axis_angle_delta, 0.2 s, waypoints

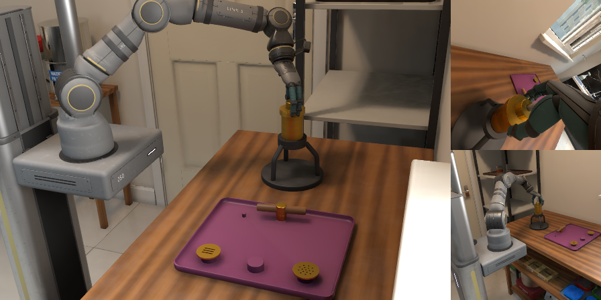R 548 195 195, 0 1 -100, 49 -87 -1, 57, tips 12 5 104, 17 75 106, 3 74 106. Base. Camera 856 -967 636, -36 84 -42, 93 37 -5

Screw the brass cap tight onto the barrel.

position: 0.0 0.0 -0.1; rotation: -0.19 -0.18 -0.96 0.8; gripper: 4.3; thumb: 0.0 0.1 0.0; index: -0.1 -0.1 0.0; middle: 0.0 -0.1 0.0
base: 0.0 0.0 0.0
